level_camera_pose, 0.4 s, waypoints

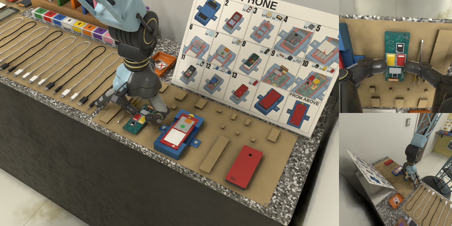R -76 661 621, 0 100 0, -85 0 53, 29, tips 0 -27 158, 30 122 159, 0 25 160, -30 121 160. Base. Camera 673, 0 72 69, 100 0 0
R481665405500600500415500553029t500500500i500500500m500500500r500500500 B500500500

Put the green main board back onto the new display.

R481665405500600500415500553014t500501499i500490507m500496499r500490507
